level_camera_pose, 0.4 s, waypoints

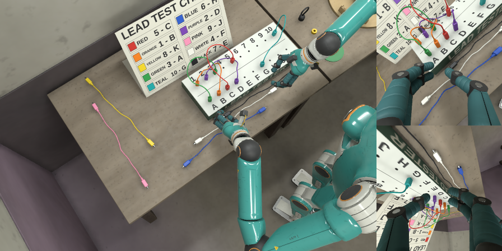R 311 1212 595, -50 87 -4, 6 0 -100, 35, tips 0 -27 146, 12 26 147, -12 26 147. L 127 1239 448, -21 67 71, 91 39 -10, 21, tips 0 20 145, 12 -18 146, -12 -18 147. Base. Camera 1351, 0 95 32, 100 0 0
R578803399450587496506500400035t500500500i500500500m500500500 L532810362479567571591539490021t500500500i500500500m500500500 B500500500

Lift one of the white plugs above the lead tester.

L520809353491590542580532450020t500501500i500499500m500499499
